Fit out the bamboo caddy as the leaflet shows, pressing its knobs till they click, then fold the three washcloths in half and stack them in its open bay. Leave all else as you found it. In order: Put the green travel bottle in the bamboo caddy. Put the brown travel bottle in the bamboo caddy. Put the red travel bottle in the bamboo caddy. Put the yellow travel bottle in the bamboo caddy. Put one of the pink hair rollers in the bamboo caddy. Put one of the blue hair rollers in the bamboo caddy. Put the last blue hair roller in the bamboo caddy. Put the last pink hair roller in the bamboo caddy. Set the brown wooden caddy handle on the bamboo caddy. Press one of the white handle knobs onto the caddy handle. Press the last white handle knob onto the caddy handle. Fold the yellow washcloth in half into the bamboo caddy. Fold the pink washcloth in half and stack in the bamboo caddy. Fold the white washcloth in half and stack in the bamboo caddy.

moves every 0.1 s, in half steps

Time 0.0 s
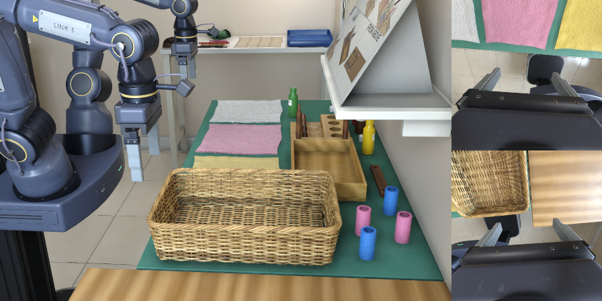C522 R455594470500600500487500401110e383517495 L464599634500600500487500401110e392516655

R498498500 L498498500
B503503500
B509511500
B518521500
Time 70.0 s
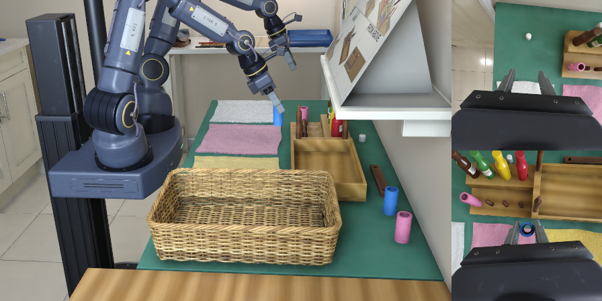C522 R534616615550587502504499400030e441521597 L554608707542591495488500401049e459523696

R528508587502498502500
R537508576
R547508566
R551508558
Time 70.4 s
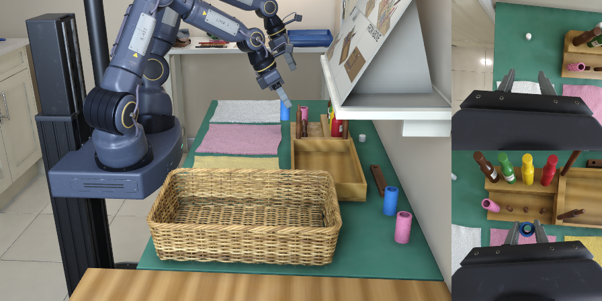C522 R542618632549587502505500400030e448529607 L554608707542591495488500401049e459523696

R556508555500498500500
R554508550
R544510544
R537510534
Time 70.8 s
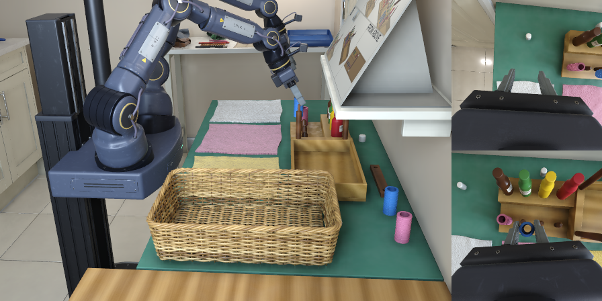C522 R554621643548587502505500400030e458540613 L554608707542591495488500401049e459523696

R521508519
R510504506
R502502500
R500500500
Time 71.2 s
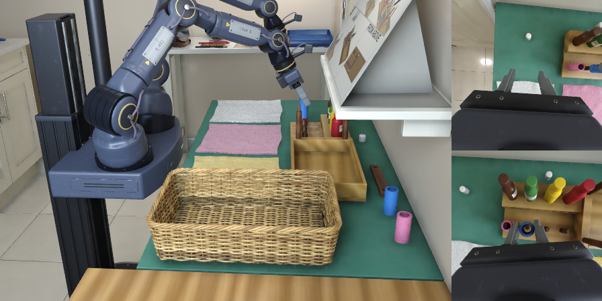C522 R557622646549587503505500400030e461543615 L554608707542591495488500401049e459523696

hold
hold
R498498498
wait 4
R498498496
hold
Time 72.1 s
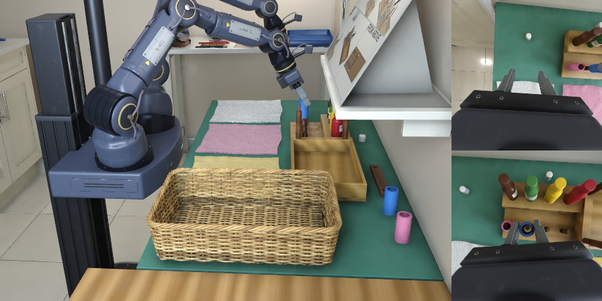C522 R557622646549587503506500400030e461543615 L554608707542591495488500401049e459523696

hold
hold
R496500498
R496504498
R498508498
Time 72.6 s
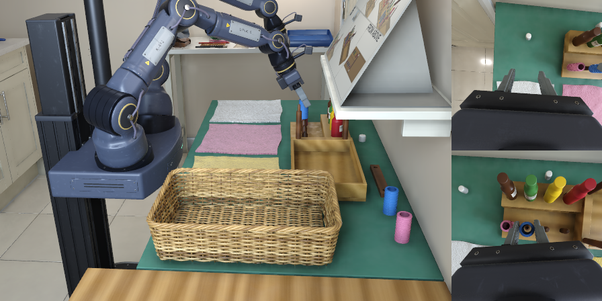C522 R557623646549587503506500400030e461543615 L554608707542591495488500401049e459523696

R498512498
R498516498
R498520498
R498522498
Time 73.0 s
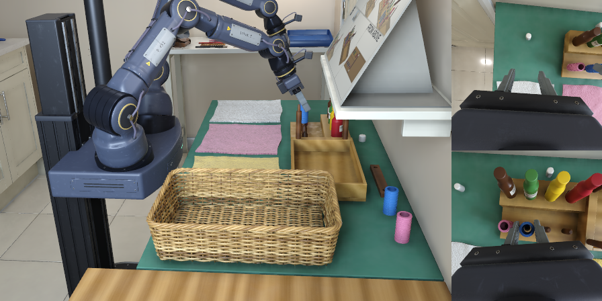C522 R557627646549587503506500400030e462545615 L554608707542591495488500401049e459523696

R498522498
R498524498
R498526498
R498522498
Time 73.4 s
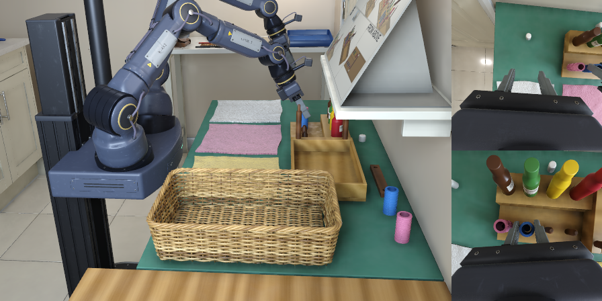C522 R557633646549587502506500400030e463547617 L554608707542591495488500401049e459523696

R498514498
R498506498
hold
hold
R498498498500500498516
